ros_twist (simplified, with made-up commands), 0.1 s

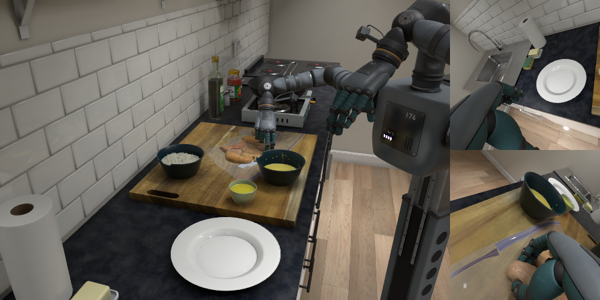R 236 -450 42, 0 1 -100, 53 85 1, 33, tips 16 21 124, 23 67 125, 6 71 125, -10 40 61, -21 40 55. L 377 70 348, 0 0 -100, -100 0 0, 96, tips 15 12 123, 21 -106 124, 4 -106 125, -13 -107 122, -28 -104 102. Camera 982 644 655, -41 -80 -43, -89 46 -1

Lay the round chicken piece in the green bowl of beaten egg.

right_twist: {linear: {x: -0.001, y: -0.005, z: 0.073}, angular: {x: 0.00, y: 0.00, z: 0.00}}
right_gripper: {position: 0.017}
right_thumb: {thumb_x: 0.000, thumb_y: 0.000, thumb_z: 0.000}
right_index: {index_x: 0.000, index_y: -0.011, index_z: -0.002}
right_middle: {middle_x: 0.000, middle_y: 0.000, middle_z: 0.000}
right_ring: {ring_x: 0.001, ring_y: 0.005, ring_z: -0.013}
right_little: {little_x: 0.000, little_y: 0.000, little_z: 0.000}
left_twist: {linear: {x: 0.000, y: 0.000, z: 0.000}, angular: {x: 0.00, y: 0.00, z: 0.00}}
left_gripper: {position: 0.096}
left_thumb: {thumb_x: 0.000, thumb_y: 0.000, thumb_z: 0.000}
left_index: {index_x: 0.000, index_y: 0.000, index_z: 0.000}
left_middle: {middle_x: 0.000, middle_y: 0.000, middle_z: 0.000}
left_ring: {ring_x: 0.000, ring_y: 0.000, ring_z: 0.000}
left_little: {little_x: 0.000, little_y: 0.000, little_z: 0.000}
